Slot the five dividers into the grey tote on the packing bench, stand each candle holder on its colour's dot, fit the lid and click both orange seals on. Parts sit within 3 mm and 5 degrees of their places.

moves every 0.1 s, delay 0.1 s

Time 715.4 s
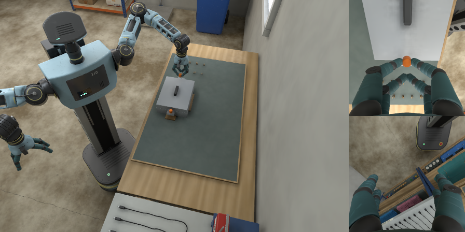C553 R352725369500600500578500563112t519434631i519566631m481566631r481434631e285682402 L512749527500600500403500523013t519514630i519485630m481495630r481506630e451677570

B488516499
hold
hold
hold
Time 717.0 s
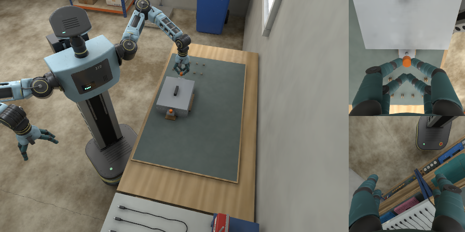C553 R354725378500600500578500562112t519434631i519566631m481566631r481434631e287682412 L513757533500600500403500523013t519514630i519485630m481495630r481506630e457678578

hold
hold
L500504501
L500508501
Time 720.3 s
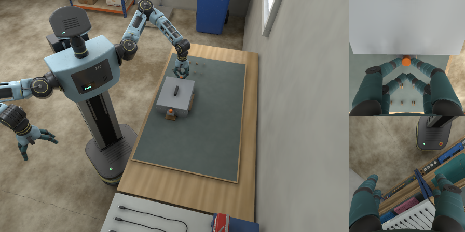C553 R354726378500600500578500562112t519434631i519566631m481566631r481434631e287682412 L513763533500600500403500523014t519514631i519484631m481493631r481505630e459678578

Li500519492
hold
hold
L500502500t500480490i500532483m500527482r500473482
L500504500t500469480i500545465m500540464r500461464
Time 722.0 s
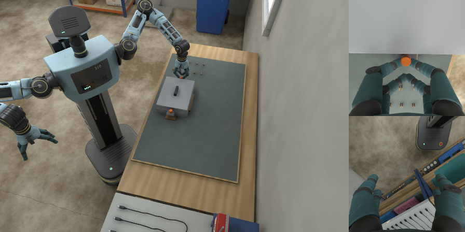C553 R354726378500600500578500562112t519434631i519566631m481566631r481434631e287682412 L513765534501600499403501523008t519510629i519486629m481495630r481504629e459679578

hold
hold
hold
hold
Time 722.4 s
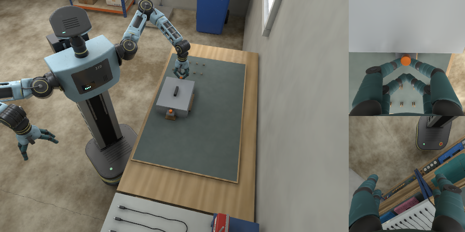C553 R354725378500600500578500562112t519434631i519566631m481566631r481434631e287682412 L513765534500600500403500523008t519510629i519486630m481495630r481504629e459678577

hold
hold
L500497498t500471481i500545464m500541461r500459461
L500495498t500474484i500541470m500538467r500463467
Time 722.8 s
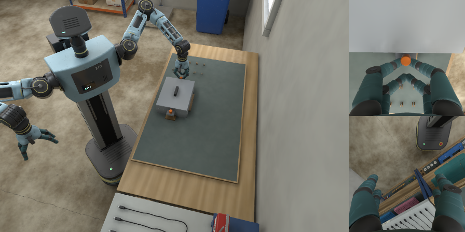C553 R354725378500600500578500562112t519434631i519566631m481566631r481434631e287682412 L513765534500600500403500523008t519510629i519486630m481495630r481504629e459678577

Lt500476487i500538474m500535472r500465472
Lt500478489i500536477m500533475r500468475
Lt500480490i500534479m500531477r500469477
L500499499i500533480m500530478r500470478
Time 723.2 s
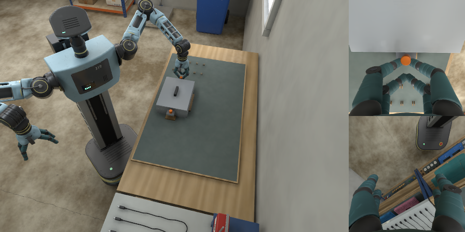C553 R354725378500600500578500562112t519434631i519566631m481566631r481434631e287682412 L513763534500600500403500523008t519510629i519486630m481495630r481504630e459678578

Lt500480490i500532481m500529479r500471479
Lt500481490i500531482m500529480r500472480
Lm500528481r500472481
hold
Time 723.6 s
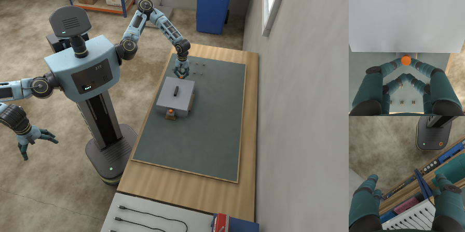C553 R354725378500600500578500562112t519434631i519566631m481566631r481434631e287682412 L514763534500600500403500523009t519511629i519486630m481494630r481504630e459678578

Lt500482491i500530483r500473481
L499501499t500484492i500527486m500524484r500476484
L499503499t500486494i500524488m500522487r500478487
L499504500t500493497i500513495m500512494r500488494
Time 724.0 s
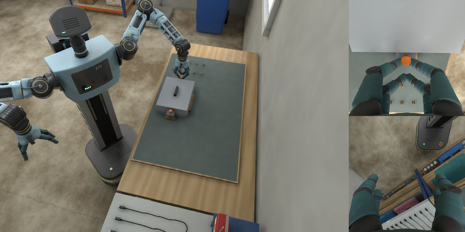C553 R354725378500600500578500562112t519434631i519566631m481566631r481434631e287682412 L513763534500600500403500523009t518511629i519485630m481494630r481504630e459678578

L500502500t501500500i500501500m500501500r500499500
L500497500t500502500i500498500m500498500r500502500e498503502
L500489499t500504500i500497500m500496500r500504500
L499484500t500507501i500493500m500489500r500512500
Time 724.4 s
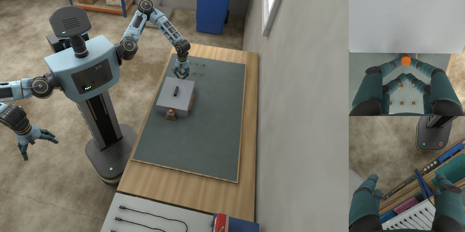C553 R354725378500600500578500562112t519434631i519566631m481566631r481434631e287682412 L514764534500600500403500523013t519513630i519483631m481492631r481506631e459678578

L499484500t500509501i500493500m500489500r500512500
L499488500t500505501i500497500m500491500r500511500
Li500501500m500495500r500506500
hold
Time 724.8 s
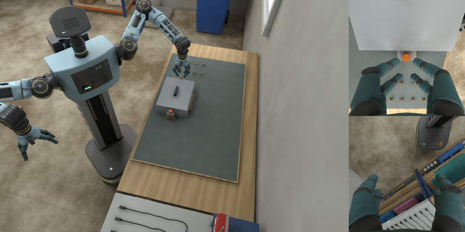C553 R354726378500600500578500562112t519434631i519566631m481566631r481434631e287682412 L513759533500600500403500523028t519521631i519477631m481482631r481517631e457678578

hold
L500500501t500496500i500504500m500504500r500496500
L500501501i500504500
L500502501t500496500i500505500
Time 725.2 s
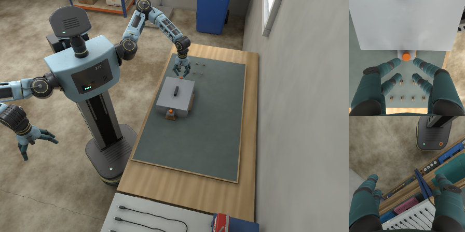C553 R354725378500600500578500562112t519434631i519566631m481566631r481434631e287682412 L513758533500600500403500523022t519519631i519481631m481482631r481518631e457678578

L500502500t500496500i500504500m500504500r500496500
L500502500t500496500i500504500m500504500r500496500
L500503500t500496500i500504500m500504500
L500508500t500496500i500504500m500504500r500496500
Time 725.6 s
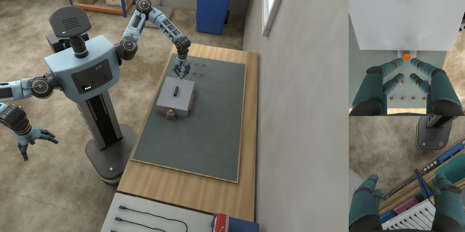C553 R354725378500600500578500562112t519434631i519566631m481566631r481434631e287682412 L514759533500600500403500523013t519514631i519485631m481486631r481514631e457678578

L500514500t500496500i500504500m500504500r500496500
L499516500t500496500i500504500m500504500r500496500
L499515500t500501500i500499500m500504500r500496500
L499515500m500504500r500496500
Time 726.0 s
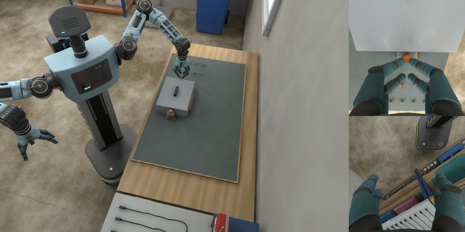C553 R353726378500600500578500562112t519434631i519566631m481566631r481434631e287682412 L513762533501600499403501523009t518512631i519487631m481491631r481509631e458678578

Li500499500m500504500r500496500
Li500501500m500502500r500498500
Lt500486494i500520491m500518490r500482490
Lt500473485i500537476m500534473r500466474
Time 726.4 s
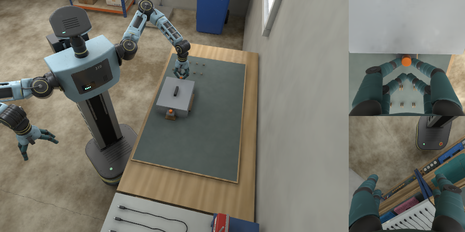C553 R354726378500600500578500562112t519434631i519566631m481566631r481434631e287682412 L514765533500600499403500523014t518514631i519484631m481493631r481507631e459679578

Lt500466477i500547461m500542458r500458459
L500505500t500468478
L500507499i500545463m500540460
hold
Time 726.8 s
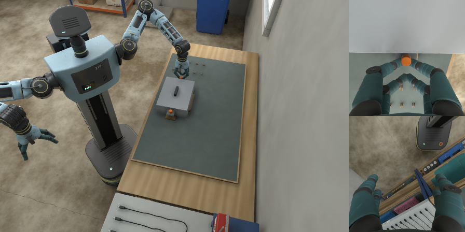C553 R354725378500600500578500562112t519434631i519566631m481566631r481434631e287682412 L514765534500600499403501523008t518510629i519486630m481496629r481505630e459679578

L500507499
hold
hold
L500497499t501473483i500541470m500537467r500463467
L500489499t501480489i500532481m500529479r500471479
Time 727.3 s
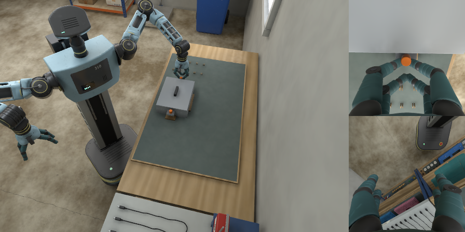C553 R354726378500600500578500562112t519434631i519566631m481566631r481434631e287682412 L513765534501600499403501523008t518510629i519486630m481496629r481505630e459679578

L500483499t500493497i500512495m500511494r500489494
L499481498t500501500i500498500m500499500r500501500
Lt500508502i500491502m500497500r500503500
L499496498t500510502i500489502m500496500r500504500
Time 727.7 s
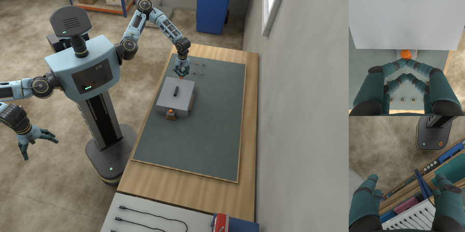C553 R354725378500600500578500562112t519434631i519566631m481566631r481434631e287682412 L514760534500600500403500523001t518508628i519490628m481494630r481507630e458678578

L500505500t500511502i500489502m500488501r500511501
L500511501t500507502i500494502m500488501r500511501
L500512501i500498501r500510501e503505501
L500510500m500495500
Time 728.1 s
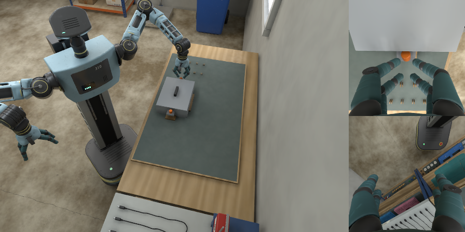C553 R354725378500600500578500562112t519434631i519566631m481566631r481434631e287682412 L514763533500600500403500523024t518519631i519479631m481482631r481518631e459678578

Lt501501500m500497500
hold
hold
Lt500495500i500505500m500505500r500495500
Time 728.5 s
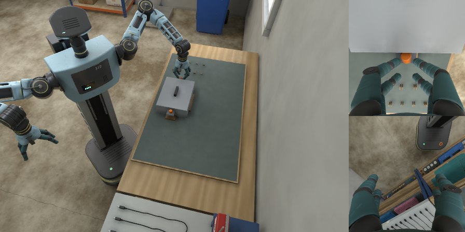C553 R354725378500600500578500562112t519434631i519566631m481566631r481434631e287682412 L514764533500600500403500523024t519520631i519480631m481480631r481520631e459679578

Lt500495500m500505500
Lr500495500
Lt500495500i500505500m500505500r500494500
Li500505500m500505500r500495500
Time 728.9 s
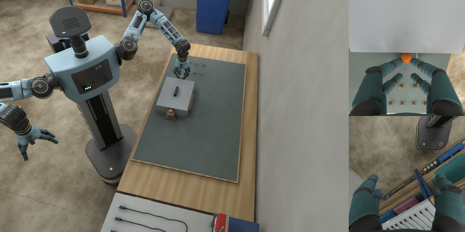C553 R354725378500600500578500562112t519434631i519566631m481566631r481434631e287682412 L514764533500600500403500523014t519515631i519484631m481485631r481515631e459679578

Lt500495500i500499500r500495500
Lt500501500i500499500m500505500r500494500
Lm500505500r500495500
Lm500505500r500494500
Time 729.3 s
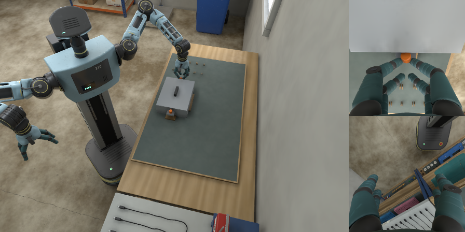C553 R354725378500600500578500562112t519434631i519566631m481566631r481434631e287682412 L514764533500600500403500523014t519514631i519484632m481489631r481509631e459679578

Lm500505500
Lt500496499i500506498m500504498r500495498
Lt500487495i500519492m500516492r500484491
Lt500481491i500528486m500525484r500474483
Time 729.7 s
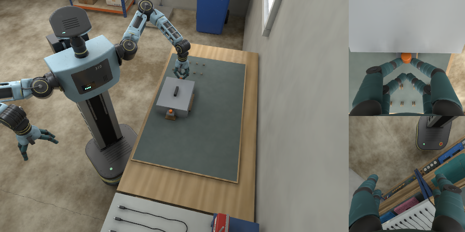C553 R354725378500600500578500562112t519434631i519566631m481566631r481434631e287682412 L514764533500600500403500523013t519514631i519485631m481493631r481506631e459679578

Lt500488495i500519492m500517491r500482490
Li500518492r500484491
L499498500r500483491
L499496500i500519491m500517490r500482490
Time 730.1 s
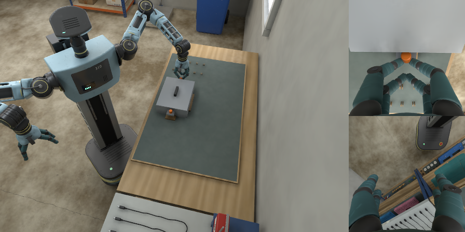C553 R354725378500600500578500562112t519434631i519566631m481566631r481434631e287682412 L514764534500600500403500523009t519512630i519487631m481494630r481505630e459679578

L499496500t500488495m500518490
Lt500487494i500521490m500520489r500480488
Lt500485493i500524488m500522487r500477486
Lt500483492i500527485m500525484r500475483
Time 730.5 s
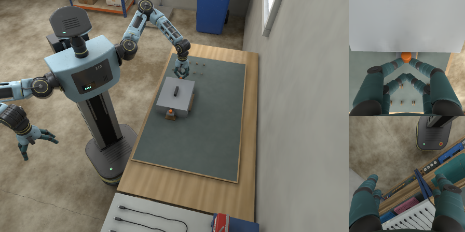C553 R354725378500600500578500562112t519434631i519566631m481566631r481434631e287682412 L514763534500600500403500523008t519511630i519487631m481494630r481504630e459679578

Lt500482491i500529483m500527482r500472481
Lt500486493i500523488m500521487r500478486
L499500499t500496498i500508497m500508496r500492496
L499501499t500502500i500499500m500499500r500501500
Lt500504500i500497500m500497500r500503500
Lt500505500i500495500m500495500r500505500
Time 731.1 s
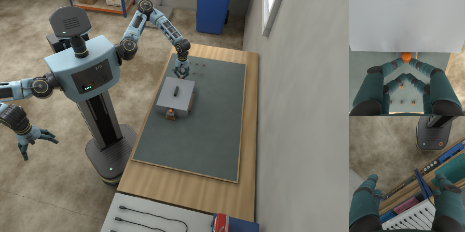C553 R354725378500600500578500562112t519434631i519566631m481566631r481434631e287682412 L514763534500600500403500523010t518512630i519486631m481493630r481505631e459679578

L500500500t500511501i500490500m500488500r500514500
Lt500507501m500488501
Li500497500r500511500
L499498501
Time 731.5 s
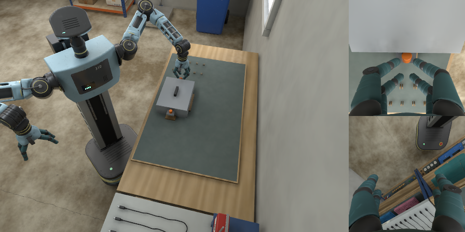C553 R354726378500600500578500562112t519434631i519566631m481566631r481434631e287682412 L514764533500600500403500523029t518521631i519477631m481482631r481518631e459679578

L499490500
L499478500
L500462500m500499500
L500449500t500506500i500494500m500493500r500506500
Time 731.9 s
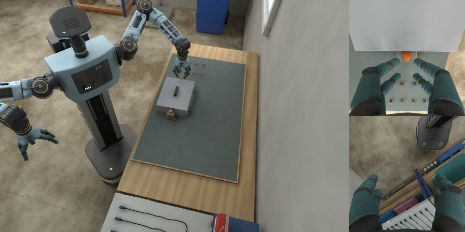C553 R354725378500600500578500562112t519434631i519566631m481566631r481434631e287682412 L514760533500600500403500523028t518522631i519478631m481479631r481521631e458678578

L499443501t500516500i500484500m500483500r500517500
L499443500e490503504
L499453500e496510505
L500466501t500504500r500505500e500511504
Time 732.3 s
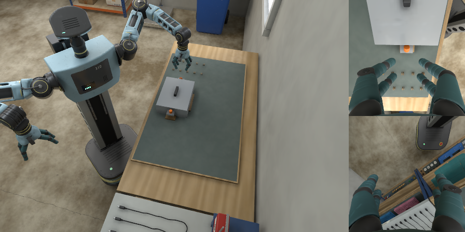C553 R354726378500600500578500562112t519434631i519566631m481566631r481434631e287682412 L513740533500600500403500523054t518536631i519465631m481466631r481535631e452678579

L500481501
hold
hold
Lm500499500
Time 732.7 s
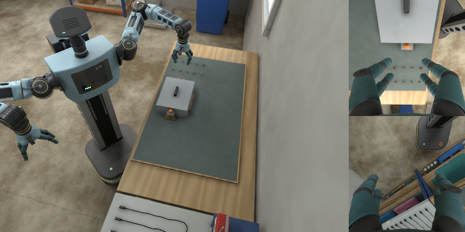C553 R354725378500600500578500562112t519434631i519566631m481566631r481434631e287682412 L513733534500600500403500523059t518538631i519462631m481463631r481538631e453679580

L500500500
hold
hold
L500500500
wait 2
R500502500 L500502500
R500508500e500507500 L500508500e500508500
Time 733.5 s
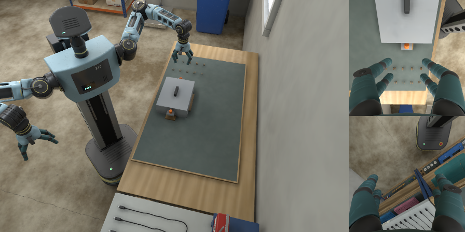C553 R354726378500600500578500562112t519434631i519566631m481566631r481434631e287682412 L514733533500600500403500523059t518538631i519462631m481462631r481538631e453679580

R500516500e500517500 L500516500e500517500
R499525501e500525501 L500525500e500526500
R499531500e499528501 L500531500e500529500
R499534500e499527501 L499533500e500529501
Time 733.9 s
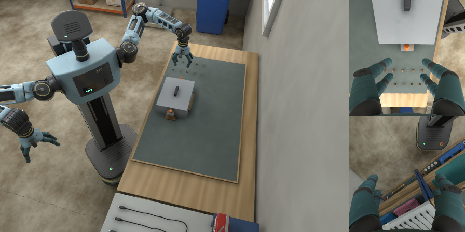C553 R354732378500600500578500562112t519434631i519566631m481566631r481434631e287687412 L514739533500600500403500523059t518538631i519462631m481462631r481538631e453684580

R500528500e500525500 L499528500e499526500
R500526501e500525500 L499526500e499525500
R500525500e500526500 L500525500e499525500
R499523500e500527499 L500522500e500527500
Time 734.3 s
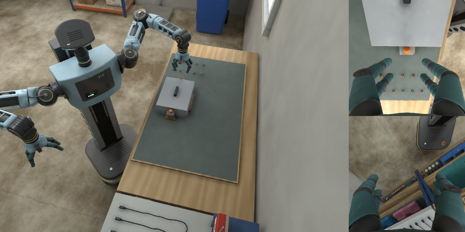C553 R354744378500600500578500562112t519434631i519566631m481566631r481434631e287698412 L514751533500600500403500523059t518538631i519462631m481462631r481538631e453696580

R499515500e500523499 L500515500e500522500
hold
hold
hold
